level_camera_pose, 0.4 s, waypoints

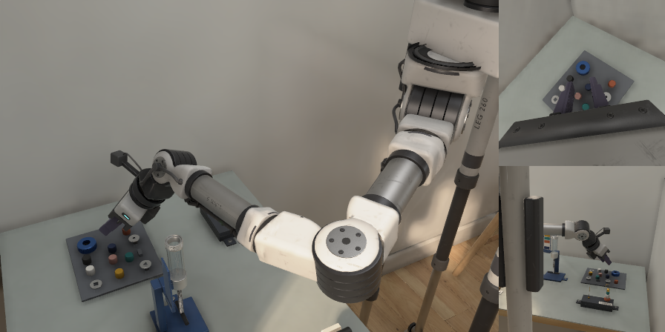R -283 629 749, -67 72 17, 25 0 97, 30. Base. Camera 724, 0 55 84, 100 0 0
R429657437433572517525500597030 B500500500

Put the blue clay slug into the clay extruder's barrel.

R426673440434573517525501597030
